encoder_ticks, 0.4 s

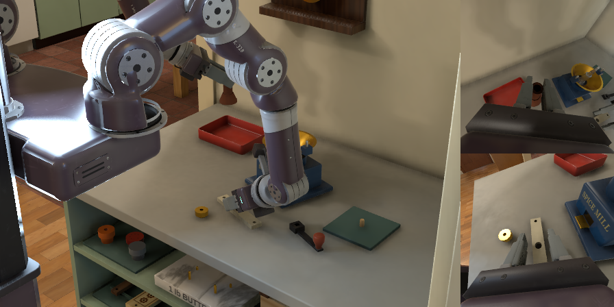R joints 20 66 62 43 -97 -56 -170, 424 -125 31, 26 78 -57, 95 -32 0, 43. L joints 1 52 32 70 118 42 26, 632 72 206, 61 -57 -55, -68 -73 0, 22. Torso joints 821. Base. Camera -704 -1054 896, 68 57 -46, 64 -77 -2
2275,2801,2758,2537,944,1411,111,43,2065,2645,2418,2846,3392,2524,2346,22,821,0,0,2048

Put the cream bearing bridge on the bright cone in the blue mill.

2275,2833,2746,2517,947,1414,109,43,2065,2644,2418,2846,3392,2525,2345,1,821,0,0,2048
